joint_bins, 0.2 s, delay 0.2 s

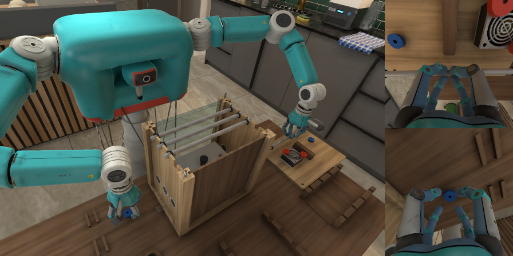R joints 69 49 -80 110 74 -77 -123, 407 -180 15, 0 0 -100, -95 -32 0, 42, tips 0 -28 123, 27 0 123, 0 28 123, -27 0 123. L joints 78 85 -108 85 -73 54 -33, 432 545 31, 0 -1 -100, 75 -67 0, 11, tips 0 13 120, 13 0 122, 0 -12 121, -12 0 121. Torso joints 377. Base. Camera 769 -221 650, -61 43 -66, 52 85 7

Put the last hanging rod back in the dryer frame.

128 128 128 128 128 128 128 85 128 128 128 128 128 128 128 128 128 128 128 128 136 136 131 134 127 139 129 0 128 128 128 128 128 128 128 128 128 128 128 128 128 128 128 128
